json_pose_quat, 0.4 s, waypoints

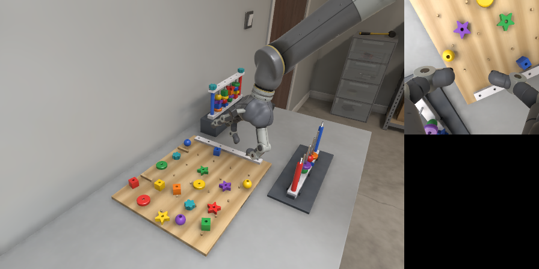R 669 -115 140, 18 10 -98, 84 -53 11, 45, tips 0 -35 158, 30 125 157, 0 34 160, -30 124 157. Base. Camera 469 536 595, 40 -76 -52, -88 -47 1
{"arm": {"position": [0.669, -0.115, 0.140], "rotation": [0.004, 0.867, 0.487, 0.104], "gripper": 0.045, "thumb": [0.000, -0.035, 0.158], "index": [0.030, 0.125, 0.157], "middle": [0.000, 0.034, 0.160], "ring": [-0.030, 0.124, 0.157]}, "base": [0.000, 0.000, 0.000]}

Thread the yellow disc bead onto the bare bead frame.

{"arm": {"position": [0.767, -0.026, 0.070], "rotation": [0.023, 0.918, 0.378, 0.117]}}
